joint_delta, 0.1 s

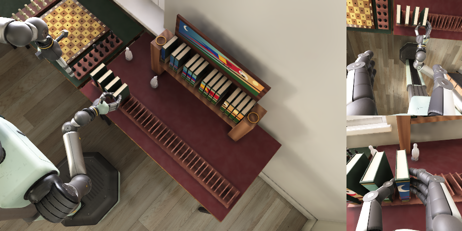R joints 5 -6 -58 91 62 -30 82, 555 61 122, 91 -1 -42, -1 -100 0, 22, tips 0 -22 146, 23 18 147, 0 18 147, -23 18 147. L joints 153 33 -123 114 -78 49 -110, 434 191 507, 0 0 -100, 0 -100 0, 126, tips 0 76 145, 23 -74 147, 0 -74 147, -23 -74 147. Torso joints 819. Base. Camera 302 -487 1552, 26 16 -95, 67 -74 6

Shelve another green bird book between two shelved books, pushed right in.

R500499500502501499497483t500524489i500489496m500488496r500488496
